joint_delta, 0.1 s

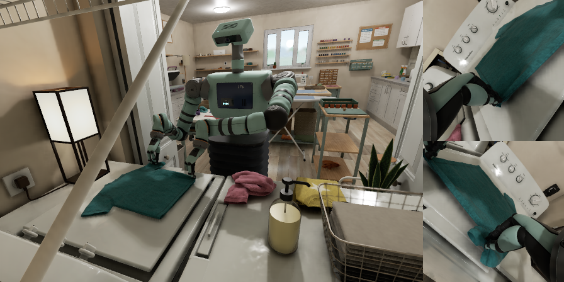R joints 1 24 5 129 56 -109 46, 387 -306 43, 1 -1 -100, 100 0 1, 0, tips 12 32 105, 18 41 105, 3 41 106. L joints 76 17 -83 95 64 -96 122, 435 -81 40, 0 0 -100, -99 14 0, 0, tips 11 -43 104, 18 -38 104, 3 -42 105. Torso joints 342. Base. Camera 1094 303 470, -86 -38 -35, -38 92 -6

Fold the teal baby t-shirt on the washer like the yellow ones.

R483496496522497495507500t507541474i497476485m501484490 L495508496533504476527500t508465477i497522486m501512493 B500500500
